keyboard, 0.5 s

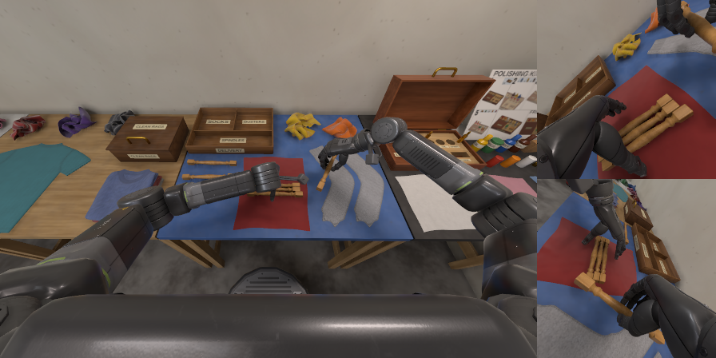R 224 517 418, -1 100 -1, -90 0 43, 15, tips 15 32 124, 21 62 125, 4 62 125, -12 60 122, -28 60 109. L 17 576 377, 1 100 0, -7 0 -100, 96, tips 15 12 123, 21 -105 124, 4 -106 126, -12 -107 122, -28 -104 103. Base. Head 0 54. Camera 623, 0 82 58, 100 0 0

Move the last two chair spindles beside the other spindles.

R> x15 L> a73 r17 w28 q1
